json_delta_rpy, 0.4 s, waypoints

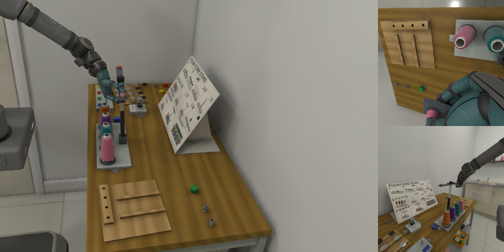R 490 -7 277, 71 -70 0, 0 0 -100, 11, tips 12 29 104, 17 52 105, 3 54 104. Base. Camera 414 -1036 780, 25 82 -51, 97 -24 10

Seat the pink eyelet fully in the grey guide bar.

{"arm": {"position": {"x": 0.0, "y": 0.1, "z": -0.1}, "grip": 0.17, "thumb": {"thumb_x": 0.0, "thumb_y": -1.1, "thumb_z": 0.0}, "index": {"index_x": 0.1, "index_y": 1.0, "index_z": 0.0}, "middle": {"middle_x": 0.1, "middle_y": 1.1, "middle_z": 0.1}}, "base": {"forward": -0.1, "left": 0.2, "turn_left": 0.0}}
